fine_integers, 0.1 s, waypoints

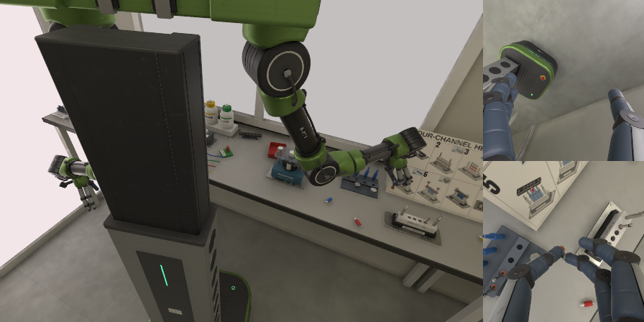R 380 -749 976, -3 -39 -92, -89 -41 20, 10, tips 0 -9 146, 12 30 146, -12 8 146. L 195 548 764, -4 -24 -97, 87 47 -15, 126, tips 0 75 145, 12 -74 147, -12 -74 147. Base. Camera -487 -251 1663, 77 13 -63, 19 -98 4
38017,-74901,97645,23682,-14493,2556,1022,0,-871,14568,1152,2961,14645,-1152,762,14558,19503,54840,76412,15271,26195,-3496,12610,0,7518,14543,1152,-7409,14653,-1152,-7409,14653,0,0,0

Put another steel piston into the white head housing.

31055,-79802,99265,22281,-16881,1888,0,0,-543,14454,1152,2983,14645,-1151,233,14343,19524,54805,76370,15274,26196,-3496,12610,0,7519,14542,1152,-7410,14652,-1152,-7410,14652,7,-31,0
